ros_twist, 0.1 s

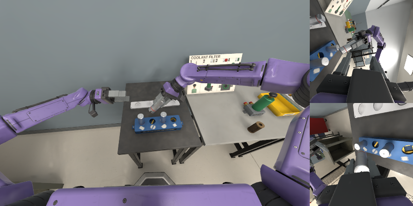R 476 -30 208, -13 61 -78, 16 -76 -63, 37. L 473 135 268, 0 -100 0, -40 0 92, 60. Camera 127 -1 637, 63 -1 -77, -2 -100 0

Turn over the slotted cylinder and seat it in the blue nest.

right_twist: {linear: {x: -0.005, y: 0.028, z: -0.079}, angular: {x: -0.65, y: -0.21, z: 0.20}}
right_gripper: {position: 0.027}
left_twist: {linear: {x: 0.000, y: 0.000, z: 0.000}, angular: {x: 0.00, y: 0.00, z: 0.00}}
left_gripper: {position: 0.060}
